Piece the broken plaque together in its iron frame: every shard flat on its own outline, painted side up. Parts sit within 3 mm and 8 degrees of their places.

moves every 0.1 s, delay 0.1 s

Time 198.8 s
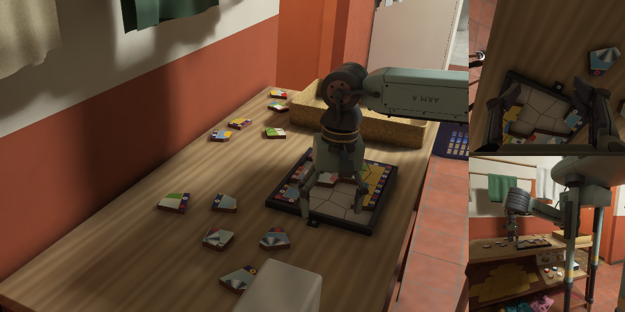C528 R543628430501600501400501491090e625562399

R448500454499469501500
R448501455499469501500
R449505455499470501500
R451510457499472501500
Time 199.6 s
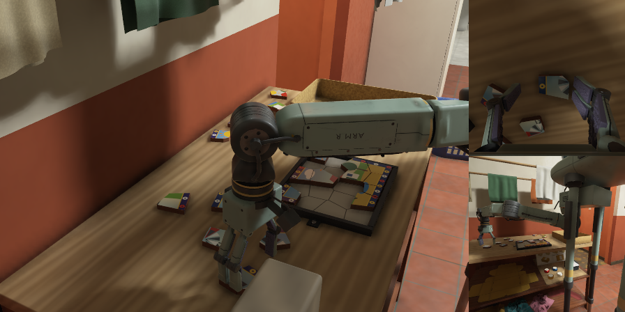C528 R506634398501600501433501425090e595571410

R498506499
hold
hold
hold
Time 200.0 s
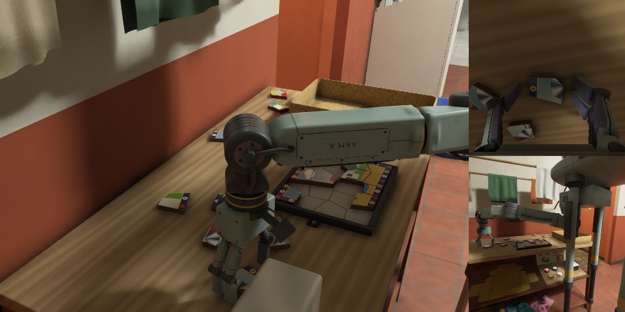C528 R505636397500600500435500424090e595572410

R500499501500500500464
R500499502
hold
hold
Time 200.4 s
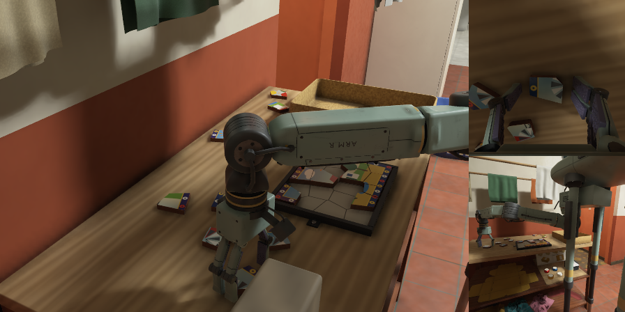C528 R505636398500600500435500424080e595572410

hold
hold
hold
hold
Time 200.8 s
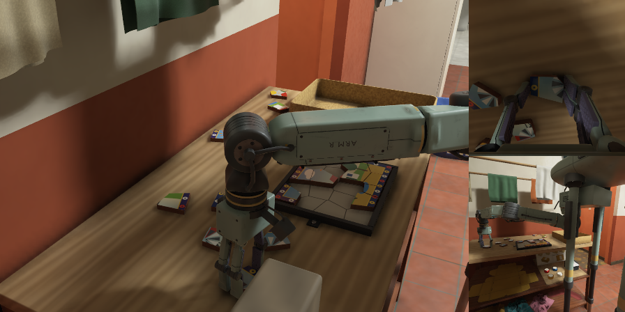C528 R505636398500600500435500424059e595572410

R500500500500501500494
R500499500
R500494500
R501488502500501500500
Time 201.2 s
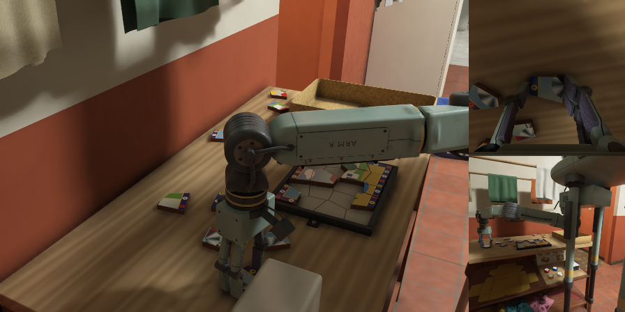C528 R505635398500600500434500425058e595572410

R504481507500509500500
R509478514500519500500
R515481524500534500500
R520489533500547500500
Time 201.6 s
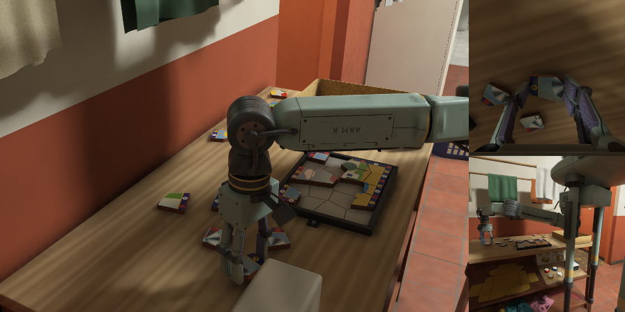C528 R508628402500600500421499439058e600567408

R523496538500554500500
R524498539501556499500e519503489
R524499538501556499500e515504491
R524500539501557499500e514504492
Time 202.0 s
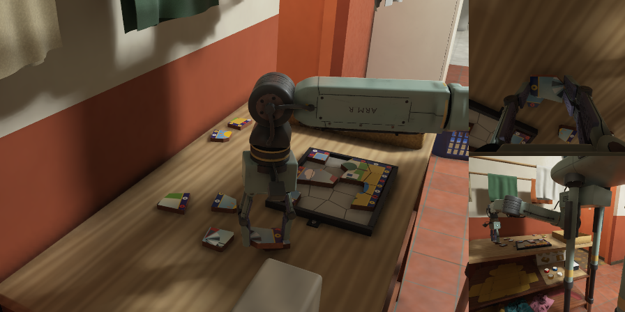C528 R518626418500600500401500513058e608566404

R524500539500556500500
R524501539500557500500
R524501539501557499500
R525501540501557499500
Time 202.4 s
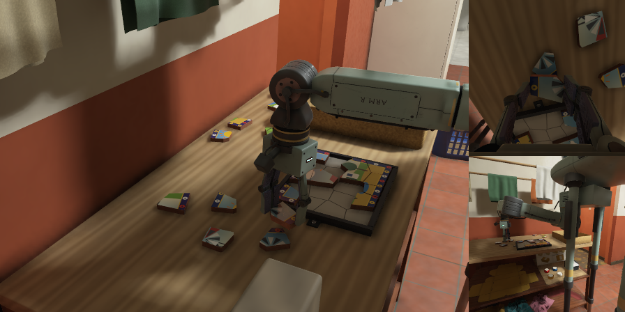C528 R528626434499600500443500582058e613567401

R524501539500555499500
R523502539500554500500
R519505531501545499500
R515507524501535499500
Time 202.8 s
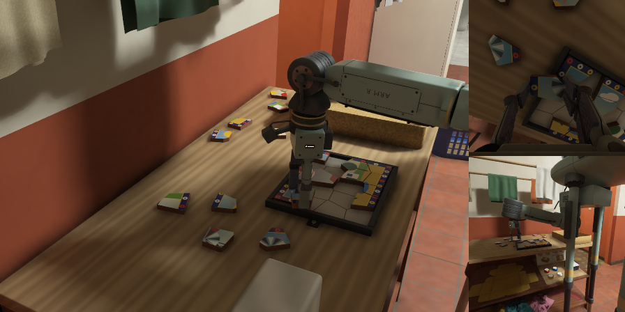C528 R538626451499600500519501598058e613570400

R508507513501519499500
R503505505500507500500
R500503501
hold
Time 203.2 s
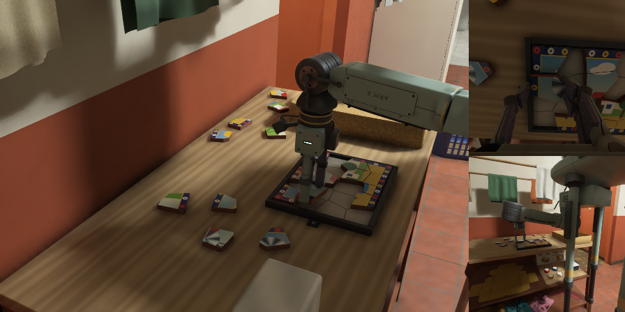C528 R541629455500600500543500590058e612572400

hold
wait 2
R500501500
R500503500
R500504500
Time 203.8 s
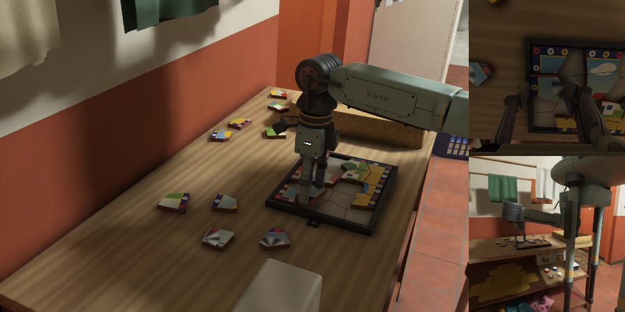C528 R541629455500600500543500590058e612572400

R500505500
R500505500
R500506500
R500505500
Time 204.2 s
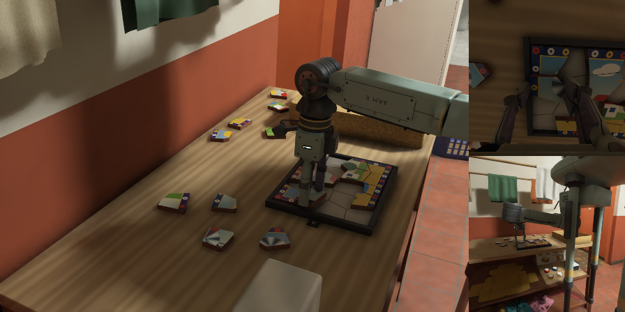C528 R541632455500600500543500590058e612573400

R500504500
R500502500
R500501500
hold
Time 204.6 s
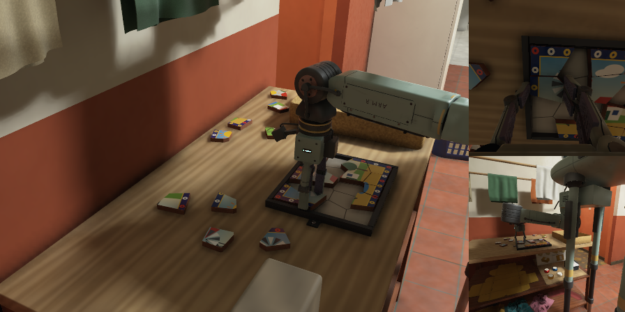C528 R541633455500600500543500590058e612574400

hold
R500500500500500500510
R500500500500500500509
hold
hold
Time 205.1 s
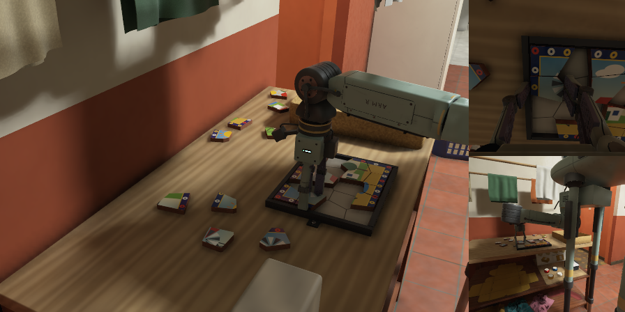C528 R541633455500600500543500590067e612574400

hold
hold
R499496500500499500518
R497492500500496500500
R489489501500487500500e492497504
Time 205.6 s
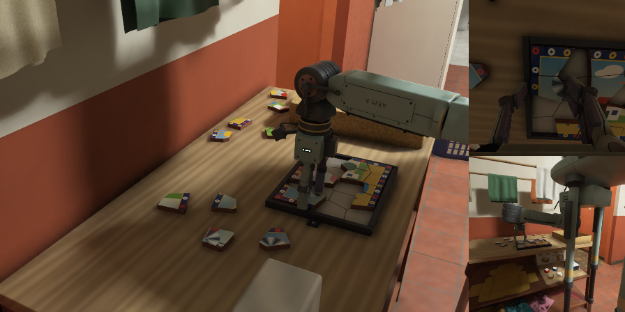C528 R540632455500600500540500591075e612573400

R479489502500476500500
R469492502500465500500
R463496502500457500500
R460499503500454500500
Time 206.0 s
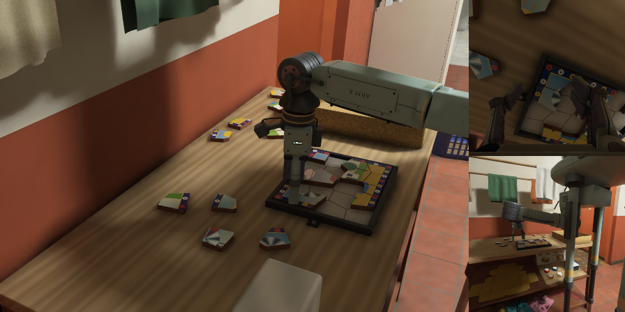C528 R529628456500600500494500600086e603570405

R460500503500454500500
R460500503500453501500
R460501503499453501500
R460504503499454500500
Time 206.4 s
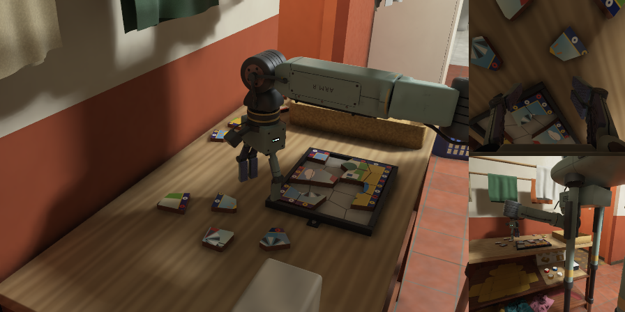C528 R512628457500600500432500574086e591568414

R462508503500456501500
R470513502500465501500
R479515501500475501500
R488514500499486501500
